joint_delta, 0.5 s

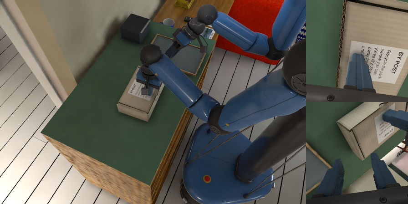R joints -11 -11 130 17 -83 31, 447 -76 143, 49 40 -77, 14 84 52, 50. L joints -19 11 102 -1 -111 -72, 474 80 75, 4 0 -100, 100 -3 4, 0. Torso joints 744. Base. Camera 261 594 903, 19 -49 -85, -93 -36 0

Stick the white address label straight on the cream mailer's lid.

R499500501499499501500 L617460631566486519542 B500500500
